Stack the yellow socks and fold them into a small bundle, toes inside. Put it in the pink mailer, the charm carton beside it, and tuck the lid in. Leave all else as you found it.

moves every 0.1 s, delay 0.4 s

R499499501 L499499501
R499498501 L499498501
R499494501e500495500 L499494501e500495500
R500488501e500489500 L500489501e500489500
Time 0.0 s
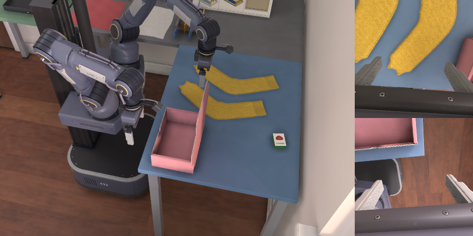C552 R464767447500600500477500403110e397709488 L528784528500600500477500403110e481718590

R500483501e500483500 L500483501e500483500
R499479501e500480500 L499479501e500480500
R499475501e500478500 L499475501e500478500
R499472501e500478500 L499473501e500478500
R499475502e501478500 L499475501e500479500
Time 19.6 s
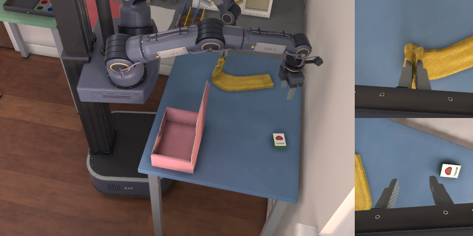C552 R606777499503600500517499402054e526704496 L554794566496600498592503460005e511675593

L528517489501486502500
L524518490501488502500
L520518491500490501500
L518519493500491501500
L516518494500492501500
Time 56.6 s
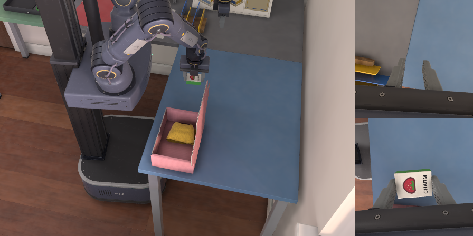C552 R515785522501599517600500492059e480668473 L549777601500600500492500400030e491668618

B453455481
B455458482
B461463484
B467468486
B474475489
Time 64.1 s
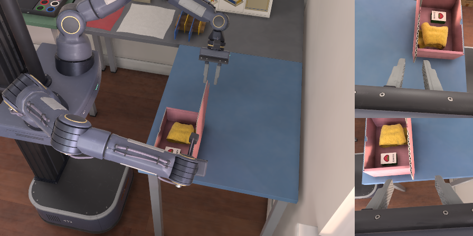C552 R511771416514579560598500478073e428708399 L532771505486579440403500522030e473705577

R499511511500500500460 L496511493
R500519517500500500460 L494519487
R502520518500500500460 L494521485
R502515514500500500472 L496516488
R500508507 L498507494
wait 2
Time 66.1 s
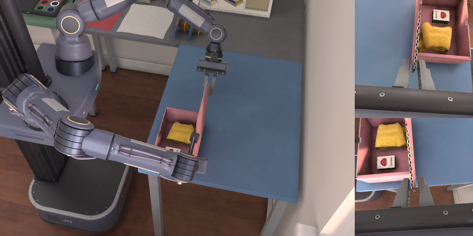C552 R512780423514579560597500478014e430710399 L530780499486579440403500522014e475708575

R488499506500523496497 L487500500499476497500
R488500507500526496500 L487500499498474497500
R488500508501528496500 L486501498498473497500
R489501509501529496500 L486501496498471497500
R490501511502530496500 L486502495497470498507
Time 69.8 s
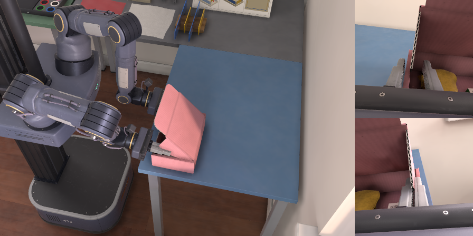C552 R494793440595517476475502403002e445715416 L506793492596518480480498402038e455704505

L482469515524517508500
L484468515524517508500
L486469512524517508500
L490470507524517508500
L493469502525518508500
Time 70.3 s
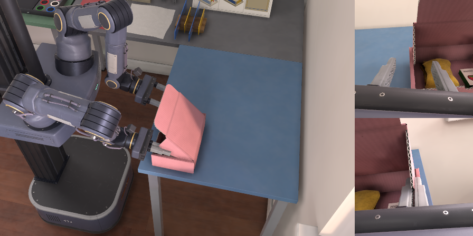C552 R494793440596517476475502403002e445715416 L493783497591529471466516407062e448689508

L497471496524517508500
L500472492524517508500
L502472488524517509500
L504473486524517509500
L510477478525518508500
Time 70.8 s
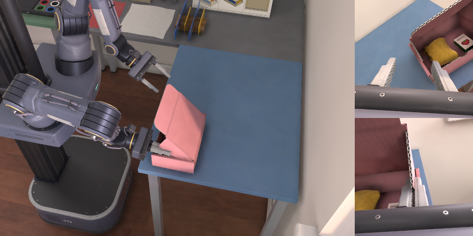C552 R494793440595517476475502403002e445715416 L487767502574556463435545438062e425659535

L517485471524517508500
L525494461523515508500
L527502456520514507500
L513511466514511505500
L497517482508506503500
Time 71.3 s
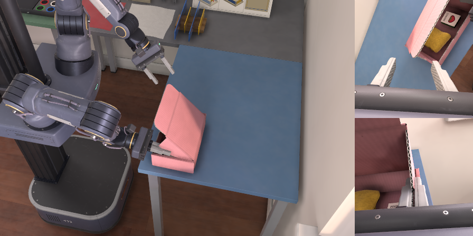C552 R494793440595517476475502403002e445715416 L490752494553580473415551485062e406654536

L486520495504503501500
L482523501501501500500
L486527503
L491530503
L500531501
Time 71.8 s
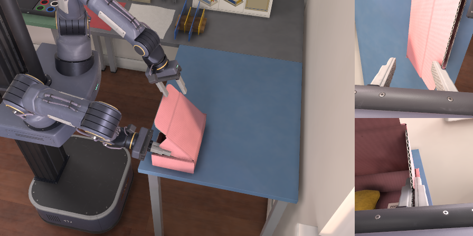C552 R494793440595517476475502403002e445715416 L498755476540591491411541519062e415663517

L506530499
L513526498
L517522497
L517518497499500501500
L514515498500500503500
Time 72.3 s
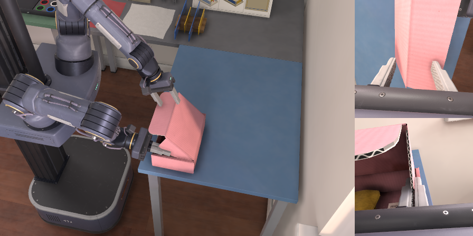C552 R494793440596517476475502403002e445715416 L493769477539592492411540521062e416666512

L509508500
hold
hold
hold
L500500501
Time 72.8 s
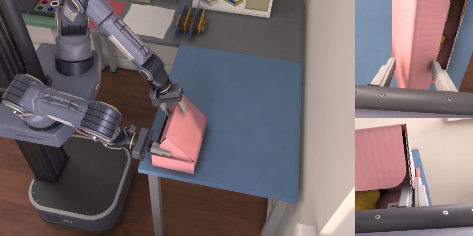C552 R494793440595517475475502403003e445715416 L501780475536593492410537521062e427674508

hold
hold
L500500501500500500474
hold
L500500501500500499500
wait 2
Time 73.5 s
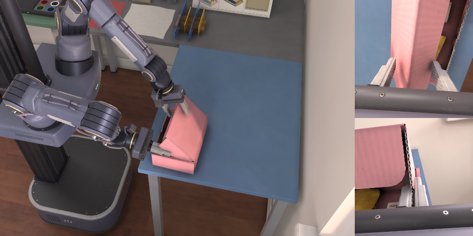C552 R494793440595518475474501403003e445715417 L502781475536593492410537521062e428674508

hold
hold
hold
hold
hold
R500498500501500499523
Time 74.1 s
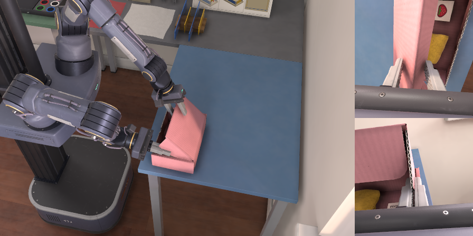C552 R494793440595518476475502403002e445715416 L502780475537593492410538521037e428674507

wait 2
R497498500
R488498502
R479496505499500500500
R472494507
R469494508
R473495504 L496504501499499497500
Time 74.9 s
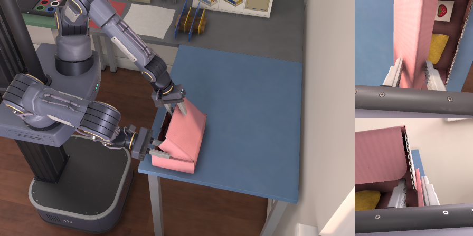C552 R493792440595517476475503403025e445715416 L502780475537593492410538521037e428674507

R481495498 L494507502498499493500
R487494487 L491512502497500488500
R490494477 L490516503496500484500
R492494474 L490518503496500481500
R493494476 L490519503496500480500
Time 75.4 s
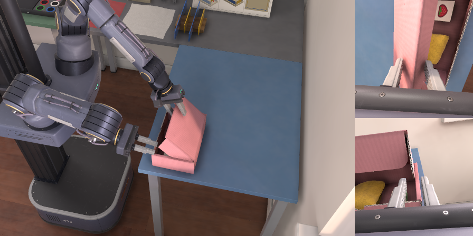C552 R480790442595517476475502403025e446717416 L501781475540591491411541520037e427674507

R495496482 L492518503496500482500
R497497488 L494515503496500484500e472538469
R499498495 L497509503497500490500e484525482
R499499499500500500500
R499499501
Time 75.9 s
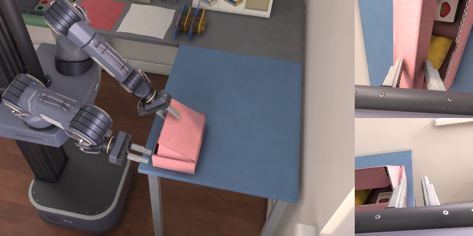C552 R475787431595517476475502403025e440712410 L497789475567573485429568517037e412683492

hold
hold
hold
hold
R500499502
hold
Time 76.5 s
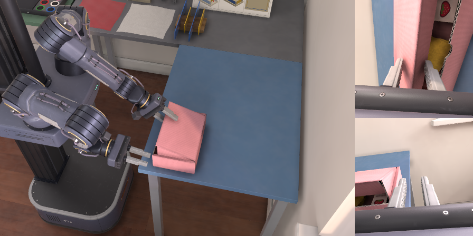C552 R475787428595517476475502403025e438710408 L496793476575564483437577514037e404693484

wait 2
L493498503502500508515
L487496504504500515500
L486494504504500518500
L487496504504500519500
L490497503505500520500
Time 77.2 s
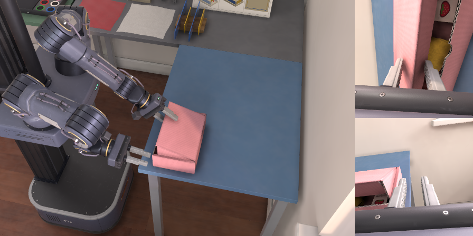C552 R475787428596517476475502403025e438710408 L496793476574565483437576514037e404693484

L492499502505500520500
L493503502504500520500
L493507503504500520500
L494511503504500520500
L495513502504500519500
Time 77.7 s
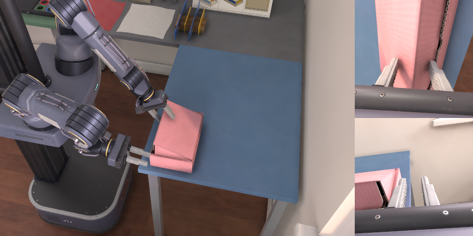C552 R475787429596517476475502403025e438710408 L490791477548587490415549520053e416678498

L496513502504500518500
L497512502503500516500e525517501
L498511502503500513500e520517499
L499509501502500510500
L499506501
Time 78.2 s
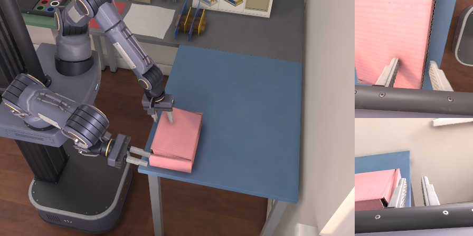C552 R475787428595517476475502403025e438710408 L487795478514599497404515522052e434677508

L499504501
hold
R499499501
hold
hold
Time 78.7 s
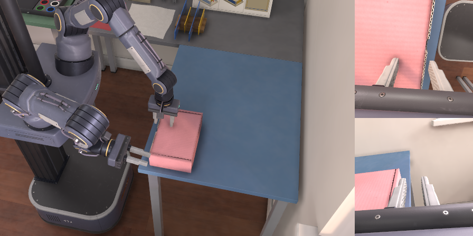C552 R475787429595517476475502403025e438710408 L487799478497600500403497523052e443684509

R497492492500500500525 L498486504500500501518
R495486482 L497469510
R493482477 L493459523
R494483478 L488462537
R494484479 L486467550e481467534
R495486481 L485474554e481471536
R496491488 L486480548e485477533
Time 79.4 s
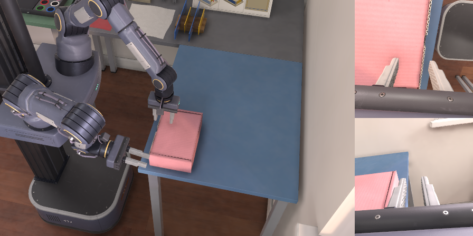C552 R474784425595517476475503403025e434705407 L486792480496600500403496523052e441679512

R498496496 L489485537e488484527
L494492520501500500500e494492513
R500499501 L497497508
hold
hold
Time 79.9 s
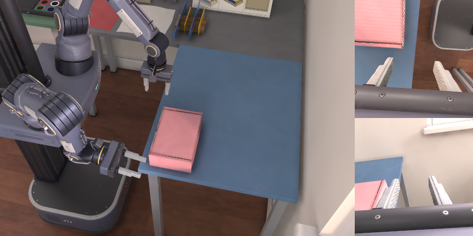C552 R471777414595517476475503403050e424693404 L480776503496600500403496523070e432663531

hold
hold
hold
hold
hold
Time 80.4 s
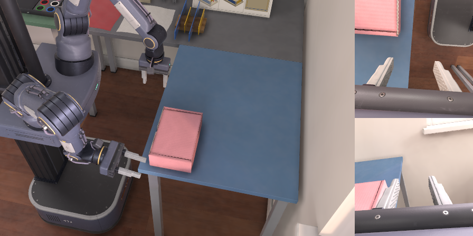C552 R471777414595517476475503403050e424693404 L478774508496600501403496523070e430661534

hold
hold
hold
hold
hold
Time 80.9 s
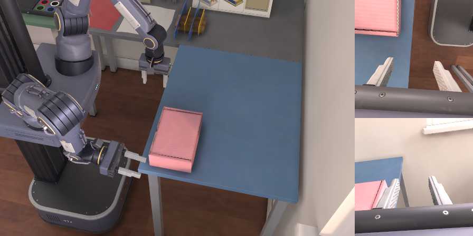C552 R471777414595517476475503403050e424693404 L478774508496600501403496522070e430661534

hold
hold
hold
hold
hold
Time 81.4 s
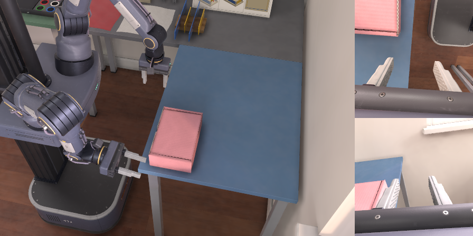C552 R471777414595517476475503403050e424693404 L478774508496600501403496522070e430661534

done
